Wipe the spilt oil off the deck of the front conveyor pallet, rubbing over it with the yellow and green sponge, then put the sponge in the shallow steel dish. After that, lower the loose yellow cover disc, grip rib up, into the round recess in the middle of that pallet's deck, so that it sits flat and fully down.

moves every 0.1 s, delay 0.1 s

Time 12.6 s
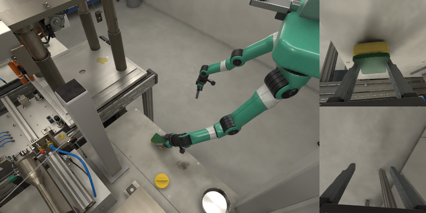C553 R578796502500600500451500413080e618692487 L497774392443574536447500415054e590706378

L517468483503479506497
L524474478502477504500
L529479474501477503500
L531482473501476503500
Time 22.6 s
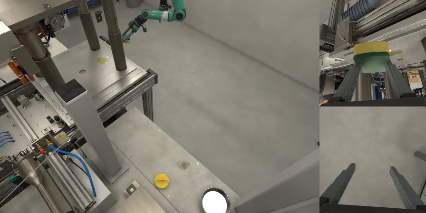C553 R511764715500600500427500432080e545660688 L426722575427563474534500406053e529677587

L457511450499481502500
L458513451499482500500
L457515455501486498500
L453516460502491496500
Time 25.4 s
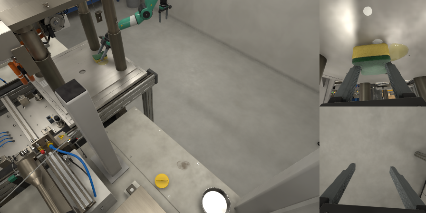C553 R511764715500600500427500432080e545660688 L387739544445575463556500417051e477670580

L523497469500490500500
L519509474502492498500
L510516485503495497500
L499513492502498497500
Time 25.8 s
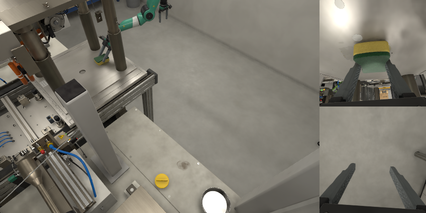C553 R511764715500600500427500432080e545660688 L394738535449575458564500423051e479671578

L494508494
L499504498
L507503504
L515503510
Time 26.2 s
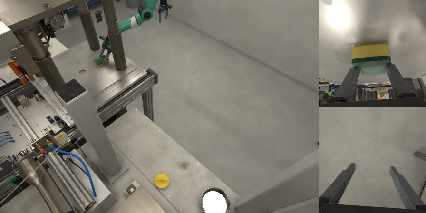C553 R511764715500600500427500432080e545660688 L392740534451576458565500424052e477670577

L517504512
L507504506500501499500
L492504498
L477503494500503499500
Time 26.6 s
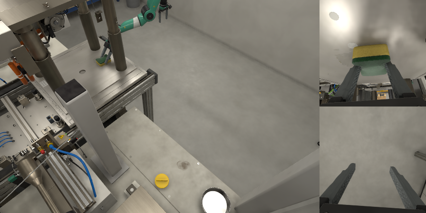C553 R511764714500600500427500432080e545660688 L395740536450576458564500423052e480671579

L467502497500504500500
L465502510501507500500
L469502525501510500500
L478502537501511499500
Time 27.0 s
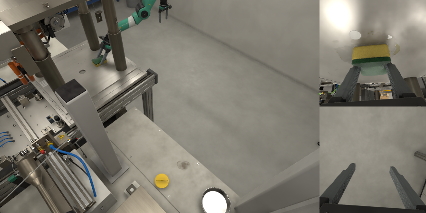C553 R511764714500600500427500432080e545660688 L385740536448576461560500420052e468664576

L489503541501510499500
L509503541501507499500
L528504536501503500500
L542504519501498500500
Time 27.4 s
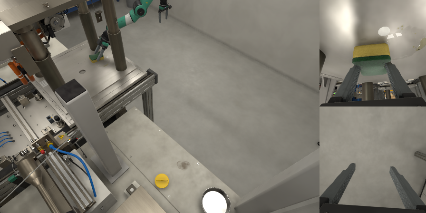C553 R511764714500600500427500432080e545660688 L382740548445576466552500415052e473668581

L546504498500493500500
L542503478500490499500
L537503466500488499500
L529503459500488499500
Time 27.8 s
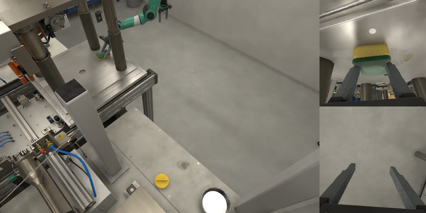C553 R511764715500600500427500432080e545660688 L396740548447576462558500419052e486674583

L518503455500488499500
L497503455
L480503461500495499500
L491502484
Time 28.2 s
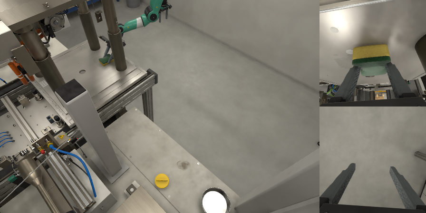C553 R511764715500600500427500432080e545660688 L400740533452576457567500426052e482672578

L511502506
L509503505
L489504494500501499500
L477502500500504499500
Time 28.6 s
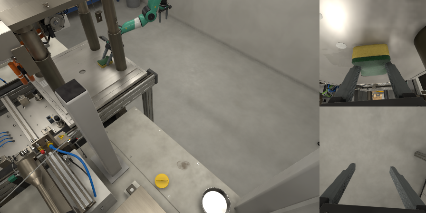C553 R511764715500600500427500432080e545660688 L399740532452576456568500427052e481672577

L481501519500507499500
L494500537500508500500
L504497543499508502500
L516486539496506506500
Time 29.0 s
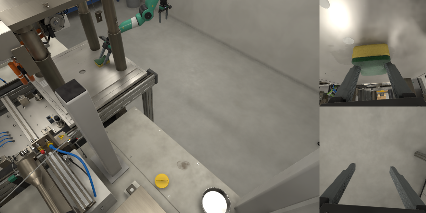C553 R511764714500600500427500432080e545660688 L393740537450576459563500422052e480672580

L527474535493503509500
L536467533491502512500
L542467534491503512500
L545474537494509509500
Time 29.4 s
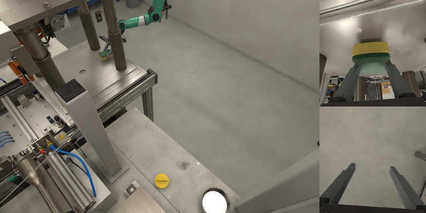C553 R511764715500600500427500432080e545660688 L402732549441567456560500420051e501678587

L547480540497514504500
L547484542499519500500
L548486544501521498500
L548487545501522498500
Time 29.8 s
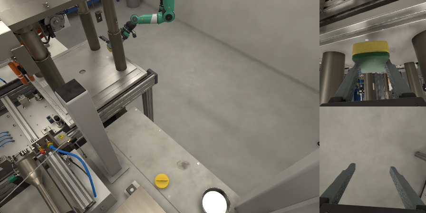C553 R511764715500600500427500432080e545660688 L418725563432563464546499411051e523678589

L547488544501522498500
L542490539501519498500
L533492531501515498500
L521495520501510499500
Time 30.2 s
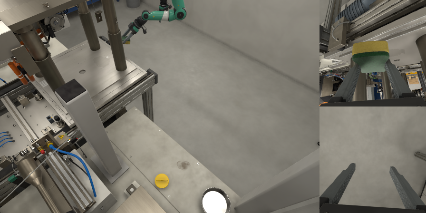C553 R511764715500600500427500432080e545660688 L433721576427566481525499403051e540673588

L510497510
hold
hold
hold
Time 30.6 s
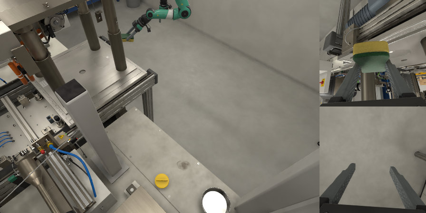C553 R511764715500600500427500432080e545660688 L437720580426566486518500402051e543672588

B498500501
B491499509
B478496525
B462493543
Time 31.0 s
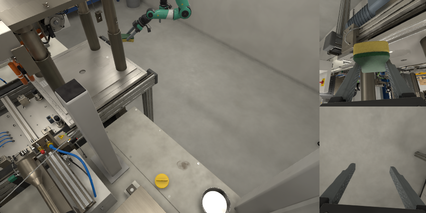C553 R511764713500600500428500431080e546660685 L439720577426566485520500402051e547672585

B450490557
B443489564
B443488565
B447489559
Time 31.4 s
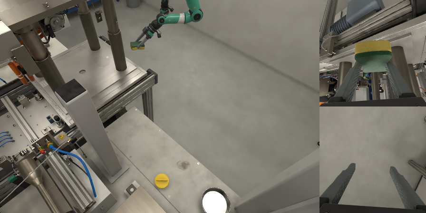C553 R515764694500600500440500420080e554660671 L466720548430566474535500406051e572672573

B457492548
B472495533
B488498515
B496501503
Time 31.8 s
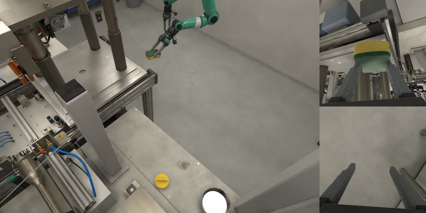C553 R520764679500600500451500413080e560660664 L489720529434566465547500412051e588672568

B496506498
B490511499
B483516500
B477520500
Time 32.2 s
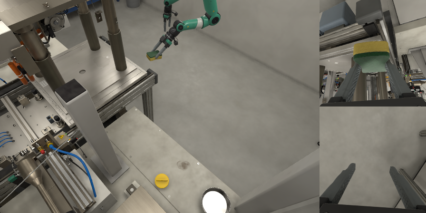C553 R520764676500600500451500413080e561660659 L490720526434566465547500412051e589672563

B473524500
B469528500
B465532500
B461536500
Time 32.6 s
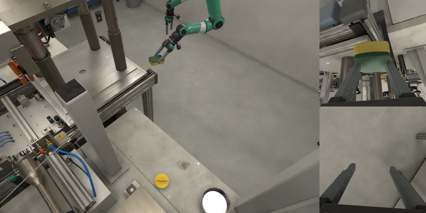C553 R525764662500600500451500413080e566660643 L494720511434566465547500412051e594672547

B458539500
B455542501
B452544500
B449547500
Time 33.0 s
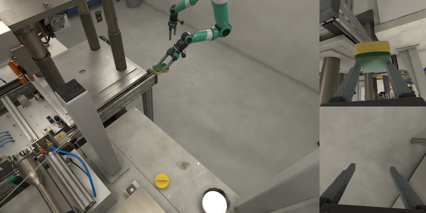C553 R532764638500600500451500413080e574660619 L502720488434566465547500412051e602672523

B447549500
B445550500
B444551500
B444552500
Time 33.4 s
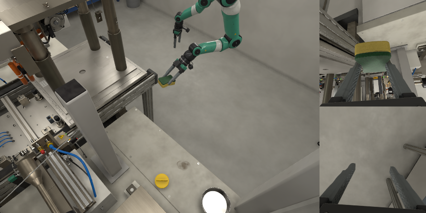C553 R542764610500600500451500413080e583660591 L511720459434566465547500412051e611672495

B443553500
B443553500
B444552500
B445551501
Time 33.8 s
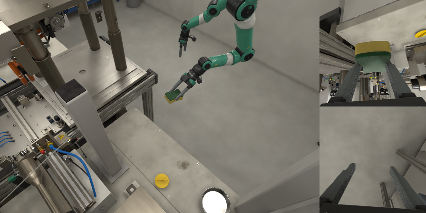C553 R551764579500600500451500413080e593660560 L521720429434566465547500412051e621672464

B446549500
B448548500
B450546500
B453544500
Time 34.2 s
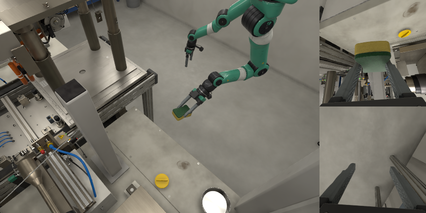C553 R561764551500600500451500413080e602660532 L530720400434566465547500412051e630672436

B456540500
B459537500
B463534500
B467531500
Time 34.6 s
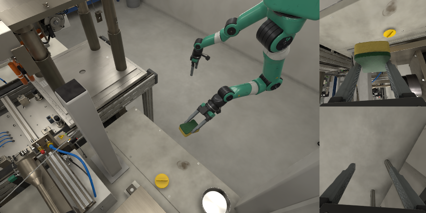C553 R568764528500600500451500413080e609660510 L538720377434566465547500412051e637672414

B471527500
B476522500
B480518500
B485514500
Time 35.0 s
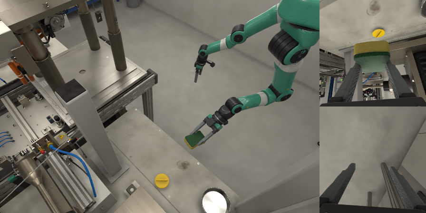C553 R573764513500600500451500413080e614660496 L542720362434566465547500412051e642672400

B490509500
B495504500
hold
hold
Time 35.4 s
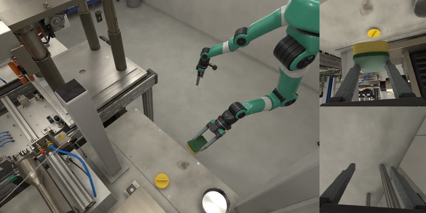C553 R574764508500600500451500413080e615660493 L544720358434566465547500412051e643672397

hold
hold
hold
R500502500e500503500 L500502500
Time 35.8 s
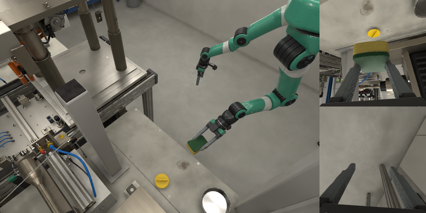C553 R574764509500600500451500413080e615660493 L544720358434566465547500412051e643672397

R500508500e500508500 L500508500e500508500
R500517500e500517500 L500517500e500517500
R500526500e494518502 L500525500e500524500
R499532500e493521503 L500532500e500528500
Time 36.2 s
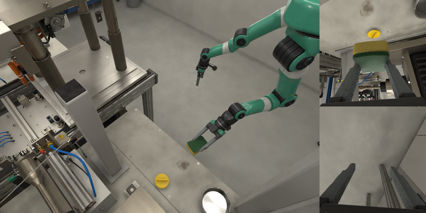C553 R574768508500600500451500413080e615664493 L544724358434566465547500412051e643677397

R499534500e494523502 L500534500e500529500
R500533500e498527501 L500533500e500529500
R499532500e500529500 L500530500e500528500
R498530501e500529500 L500528500e500528500
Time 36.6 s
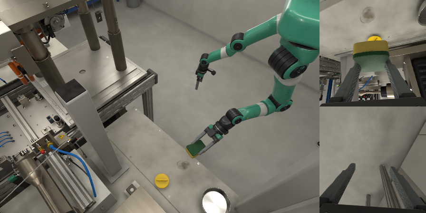C553 R575779508499600500451500413080e613673494 L544735358434566465547500412051e643687397

R499530501e501529500 L500529500e500528500
R499530501e500529500 L500529500e500528500
R499529501e500529500 L500528500e500528500
R499525500e503532499 L500523500e500528500
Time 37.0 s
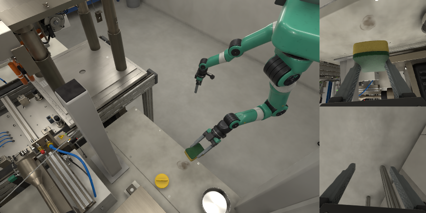C553 R575789508499600500451500413080e613683494 L544745358434566465547500412051e643697397

R499518500e507529497 L500516500e501522500
R499509500
L500503500
hold
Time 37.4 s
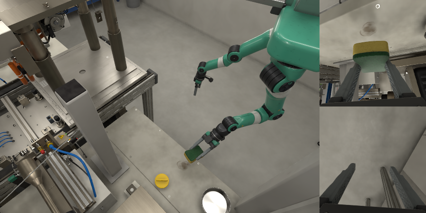C553 R574794509500600500451500413080e615690493 L544750358434566465547500412051e643702397

hold
hold
L500501487500497500500
L501503473500493500500
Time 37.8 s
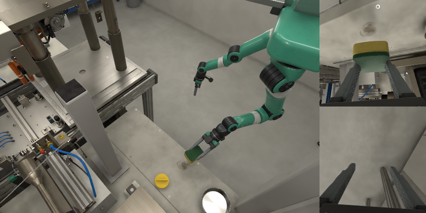C553 R574794509500600500451500413080e614690493 L544750358434566465547500412051e642702397

L503504456500488500500
L506506446500485500500
L511507441500484499500
L516508439500484499500
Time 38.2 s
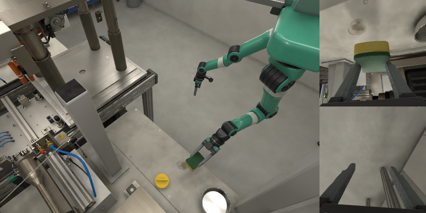C553 R574794509500600500451500413080e614690493 L545752344439566457558500419051e633705402

L521509440500485499500
L525510441500485499500
L529511444501485499500
L533512447501485499500
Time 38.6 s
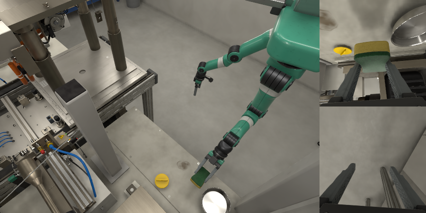C553 R574794509500600500451500413080e614690493 L552755324447567447571500430051e623707401

L537513450501486499500
L538513453500487499500
L534511460500489499500
L528509469500491499500
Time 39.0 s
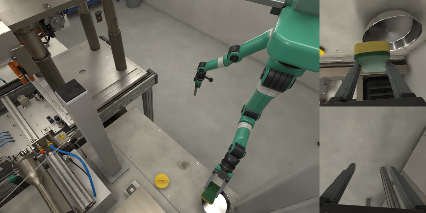C553 R574794509500600500451500413080e614690493 L563759307456568441581501441051e617708397

L518506481500494499500
hold
hold
hold
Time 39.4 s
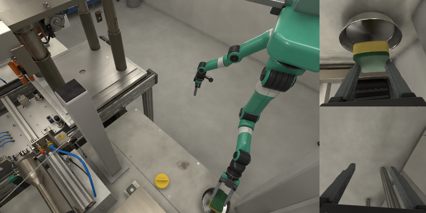C553 R574794509500600500451500413080e614690493 L569761301461568438585500447051e615709395

hold
L500509500503500498500
L499520501505500497500
L499529501507500495500
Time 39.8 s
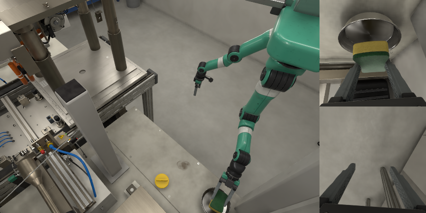C553 R574794509500600500451500413080e614690493 L569762301462569439585500447051e615709393

L499533502508500495500
L499530502506500496500
L500524501504500498523
L500514501
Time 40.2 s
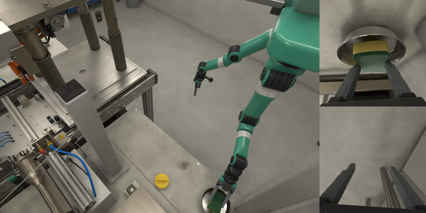C553 R574794508500600500451500413080e614690493 L569773301465576445585500447051e613709389

hold
L500502500
hold
hold
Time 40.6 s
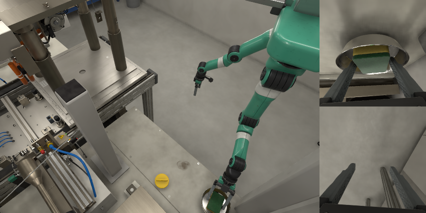C553 R574794509500600500451500413080e614690493 L569775301465576445585500447074e613709388

hold
L499485499497500502500
L497471499494501503497
L486465502493505505500
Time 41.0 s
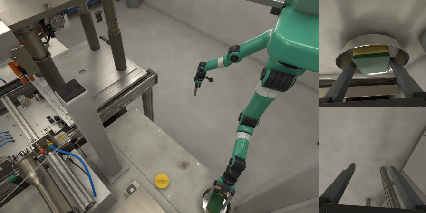C553 R574794508500600500451500413080e614690493 L569773301465575444585500447074e613709390

L473471506494510505500
L457482509496516504497
L448492512497521502500
L443498514498523502497
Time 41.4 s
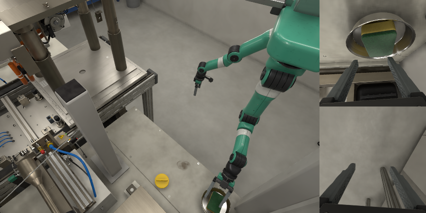C553 R574794509500600500451500413080e614690493 L559764303454570444578500437068e613709390

L442500516499524502500
L442500519499524502497
L443500522499524501500
L445500525499524501497
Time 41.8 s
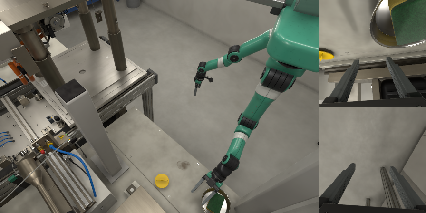C553 R574794509500600500451500413080e614690493 L540764308440568458558500418062e609709383

L447501528500524501500
L448501531500524501497
L450502534500524501500
L451501536500524501497
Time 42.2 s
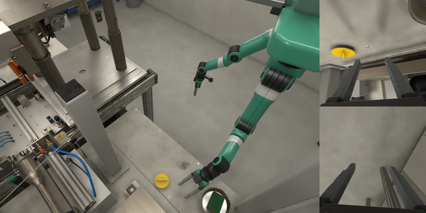C553 R574794509500600500451500413080e614690493 L522764317430567475533500406056e603707377

L453501536500524501500
L459501532500521501497
L467501526501517501500
L480501517501511501497
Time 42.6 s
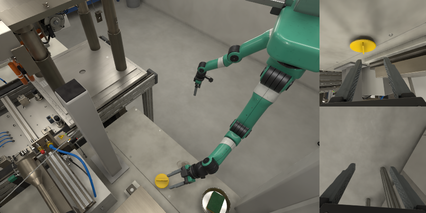C553 R574794509500600500451500413080e614690493 L506765329425566494508499400050e594705371

hold
L498500503500502500497
hold
L500500500500500500497
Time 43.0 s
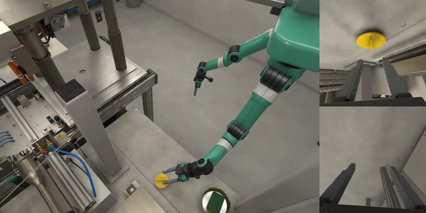C553 R574794509500600500451500413080e614690493 L503765332425566499501500400044e593704370

hold
hold
L495509500500500497487
L490517500500501495500
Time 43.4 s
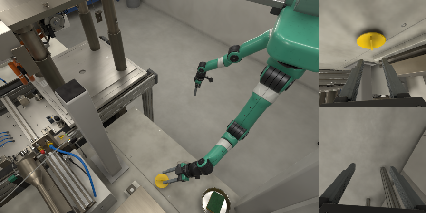C553 R574794509500600500451500413080e614690493 L503765332425566499501500400035e592704370

L488523500500501494500
L489524500500502494500
L494524500500502494500
L497521500500502495500
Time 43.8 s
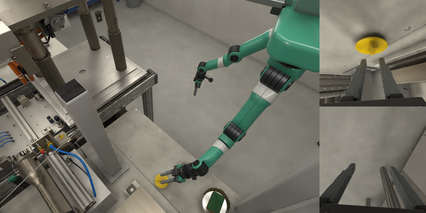C553 R574794509500600500451500413080e614690493 L499773332429571501499500400028e584699364

L500514500
hold
hold
L500501500500500499472
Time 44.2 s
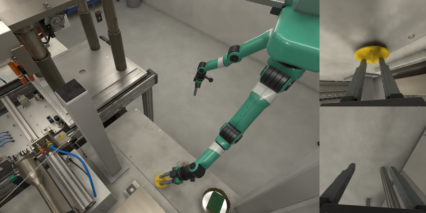C553 R574794509500600500451500413080e614690493 L499777332431573502498500400028e580696362

hold
hold
L500500500
hold
